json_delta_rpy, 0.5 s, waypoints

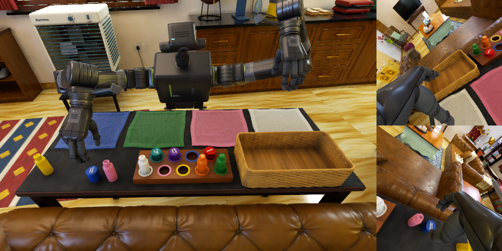R 662 -275 139, 0 0 -100, 99 -16 0, 53, tips 15 13 124, 23 81 125, 6 81 125, -10 40 66, -21 39 59. L 457 342 259, 0 0 -100, -100 1 0, 96, tips 15 12 123, 21 -106 124, 4 -106 125, -13 -107 122, -28 -104 102. Base. Camera 1077 21 572, -77 0 -64, 1 100 -2

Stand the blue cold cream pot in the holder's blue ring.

{"right": {"position": {"x": 0.5, "y": -30.9, "z": -77.6}, "rotation": {"roll": 0.0, "pitch": 0.1, "yaw": -1.5}, "thumb": {"thumb_x": 0.1, "thumb_y": 0.1, "thumb_z": 0.0}, "index": {"index_x": 0.2, "index_y": -0.2, "index_z": 0.0}, "middle": {"middle_x": -0.2, "middle_y": -0.5, "middle_z": 0.0}, "ring": {"ring_x": 0.0, "ring_y": 0.1, "ring_z": -0.2}, "little": {"little_x": 0.6, "little_y": -0.5, "little_z": 0.0}}, "left": {"position": {"x": 0.3, "y": -0.5, "z": 0.0}}, "base": {"forward": -0.1, "left": 0.1, "turn_left": 0.0}}
